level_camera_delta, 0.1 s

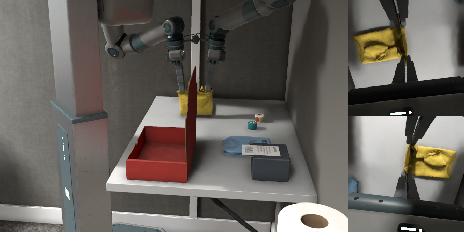R 139 499 1775, -14 99 2, 12 0 99, 4. L 34 506 1788, 14 99 -3, -12 -2 -99, 5. Base. Camera 634, 0 33 94, 100 0 0

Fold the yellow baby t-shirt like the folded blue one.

R500500500500500500502 L500500500500500500495 B500500500
